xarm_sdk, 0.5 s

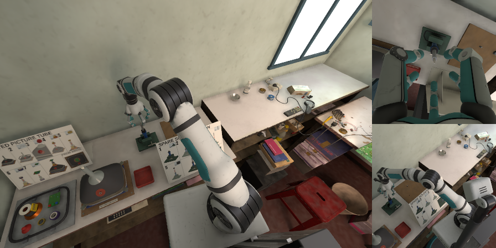R 658 293 272, 0 0 -100, -45 -89 0, 76, tips 0 -47 147, 43 -14 147, 27 37 147, -27 37 147, -43 -15 147. Base. Camera 17 169 942, 61 -17 -77, -27 -96 0
arm.set_servo_cartesian([658.3, 292.5, 272.0, -179.9, -0.1, -26.8])
arm.set_gripper_position(407)
arm.move_thumb(0.0, -46.6, 146.6)
arm.move_index(43.4, -13.9, 146.8)
arm.move_middle(26.7, 36.8, 146.8)
arm.move_ring(-26.7, 36.7, 146.8)
arm.move_little(-42.9, -14.6, 146.5)
base.move(0.0, 0.0, 0.0)

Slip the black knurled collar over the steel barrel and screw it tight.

arm.set_servo_cartesian([602.9, 265.1, 315.9, -180.0, 0.0, -26.8])
arm.set_gripper_position(439)
arm.move_thumb(0.0, -49.1, 146.7)
arm.move_index(46.3, -14.7, 146.4)
arm.move_middle(28.7, 39.5, 146.5)
arm.move_ring(-28.3, 39.6, 146.7)
arm.move_little(-46.1, -14.7, 146.4)
base.move(0.1, 0.0, 0.0)
